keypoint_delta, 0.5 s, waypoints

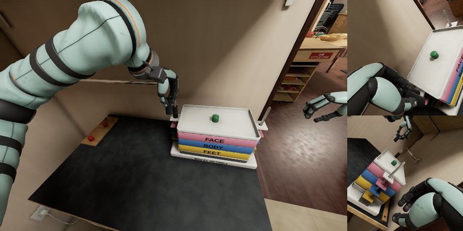R 418 288 301, -32 94 13, -84 -35 42, 14, tips 13 26 105, 18 53 105, 3 53 105. L -27 199 301, -1 100 0, -57 -1 -82, 11, tips 12 -27 104, 18 -49 105, 3 -53 105. Base. Head 14 24. Camera 485, -4 64 77, 100 7 0

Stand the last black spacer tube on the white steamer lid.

R501500500503502498496499502t500500500i500500500m500501499 L686485487506500511497500489t501489497i499507497m500505498 E499501
